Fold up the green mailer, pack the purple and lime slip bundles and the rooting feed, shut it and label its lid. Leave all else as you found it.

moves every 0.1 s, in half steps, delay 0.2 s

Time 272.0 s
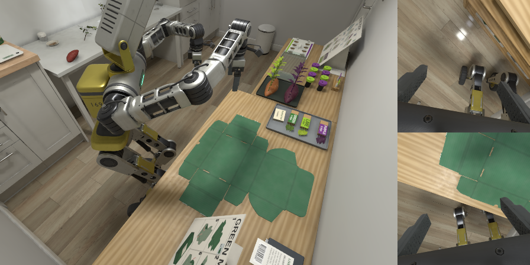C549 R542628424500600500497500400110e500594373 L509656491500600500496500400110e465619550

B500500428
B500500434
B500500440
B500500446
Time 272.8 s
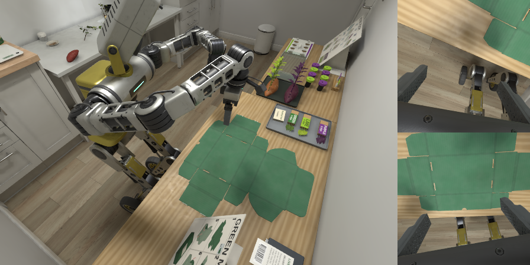C549 R533628383500600500463500407110e475594347 L525656457500600500463500407110e506619525

L499500502 B500500490
hold
hold
hold
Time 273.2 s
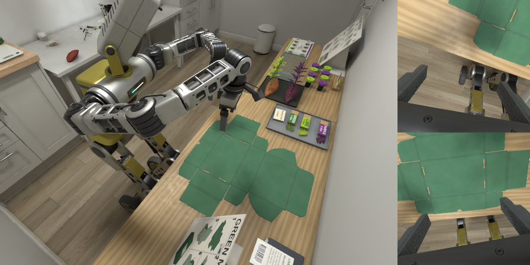C549 R532628379500600500460500408110e472594345 L526656454500600500459500409110e509619522

R500500500
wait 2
R502546499500502500490 L533520480499504498460
R504594499500506500500 L565540462499508498460
R507614496500508500500 L572556458499510498460
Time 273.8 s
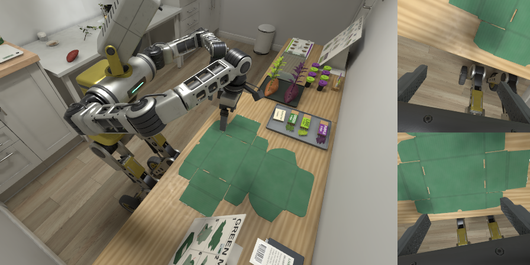C549 R532635379500600500459500409100e472596344 L530659451501600499458500409080e510619520

R505610497500508500500 L562564464497510495460
R504608501500506500500 L542578477497510495460
R504608499500506500500 L525592486499508496471
R504608499500508500500 L510598493499506496500
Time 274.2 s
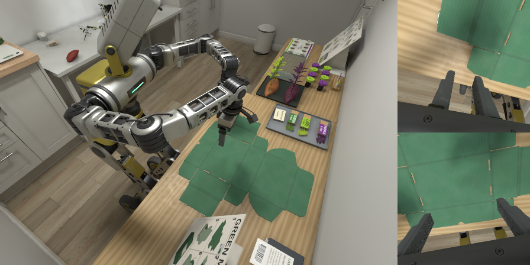C549 R533657379500600500454500411100e473608339 L541672445503600498452500412015e515625513

R505608497500506500500 L503590497e498522499
R504610499500504500500 L500556500e497512503
R502606499501504498500
R502586501
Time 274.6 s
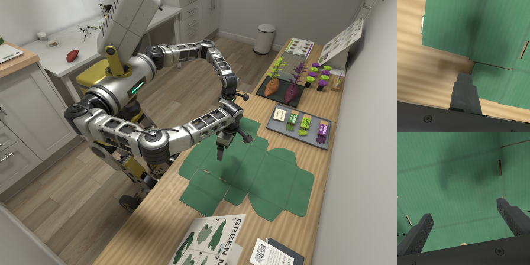C549 R534684378499600500450499413100e475620339 L543690444504600498450500414000e515630513

R501562498
R500542500
R500528500
L500502500
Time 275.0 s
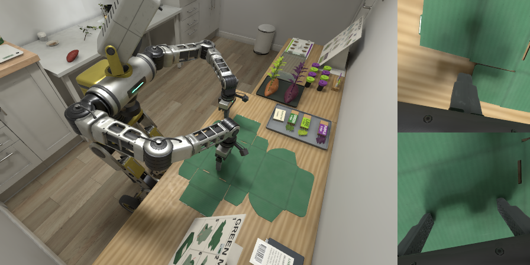C549 R534695378500600500449500414100e475627340 L542690444505600498450500414000e515630513

R500522500
hold
hold
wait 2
L504502499
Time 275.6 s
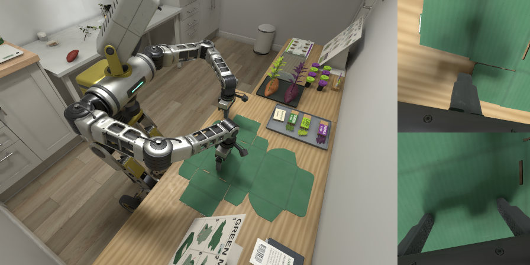C549 R534695378500600500449500414100e475628340 L542690444505600498450500414000e515630513

L506502500
hold
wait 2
L502514499
L502526499
